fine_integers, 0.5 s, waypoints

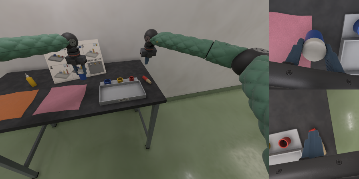R 941 -61 142, 24 6 -97, 26 -96 0, 0. L 778 398 134, 0 -1 -100, 0 -100 1, 43. Base. Camera 151 6 513, 77 3 -64, 3 -100 0
94086,-6054,14241,-30574,-4104,-3854,0,77815,39818,13419,31359,14,31,4323,0,0,0

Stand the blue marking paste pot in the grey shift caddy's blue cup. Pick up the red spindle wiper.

92604,-6606,12741,-30053,-5116,-4647,3620,78420,36838,13419,31419,15,-38,3852,7,1,-4
